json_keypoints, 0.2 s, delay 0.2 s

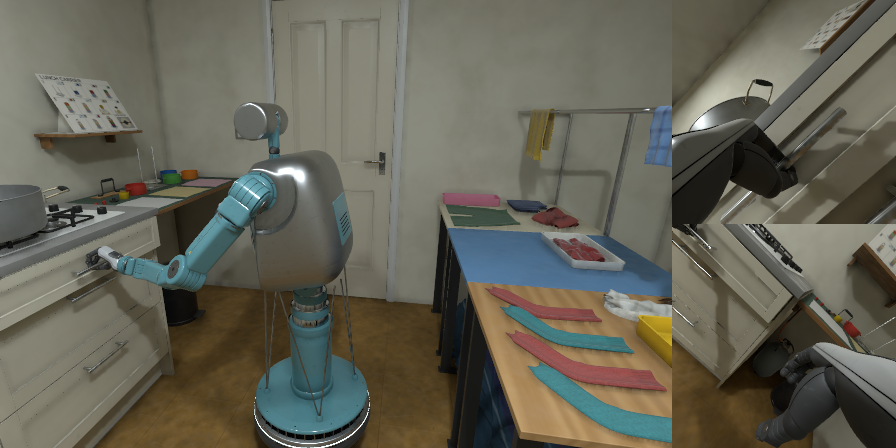R 500 -328 828, 6 0 -100, 100 3 6, 70, tips 15 5 124, 21 89 126, 4 89 125. L 756 177 799, 86 3 -50, -50 -1 -86, 0, tips 15 -38 124, 17 -47 124, 4 -49 122. Base. Camera -357 1182 1322, 20 -94 -29, -98 -21 0
{"right": {"points": [492.7, -328.3, 947.8, 455.6, -329.6, 825.2, 544.9, -326.6, 830.9], "thumb": [14.8, 4.6, 124.5], "index": [21.2, 89.2, 125.5], "middle": [4.1, 89.1, 125.4]}, "left": {"points": [652.8, 173.4, 859.9, 751.3, 177.4, 790.7, 761.4, 177.6, 808.0], "thumb": [14.6, -38.1, 123.6], "index": [17.4, -47.1, 124.2], "middle": [4.3, -48.8, 121.9]}, "base": [0.0, 0.0, 0.000]}

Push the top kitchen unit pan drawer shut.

{"right": {"points": [493.0, -328.2, 947.6, 455.6, -329.5, 825.0, 545.3, -326.5, 830.6], "thumb": [14.9, 4.3, 124.5], "index": [21.2, 89.3, 125.5], "middle": [4.0, 88.6, 125.4]}, "left": {"points": [678.9, 176.1, 860.1, 777.2, 180.0, 790.8, 787.3, 180.3, 808.0], "thumb": [17.7, -57.8, 116.1], "index": [19.3, -36.1, 119.3], "middle": [4.2, -49.1, 122.1]}, "base": [-0.1, 0.0, 0.000]}
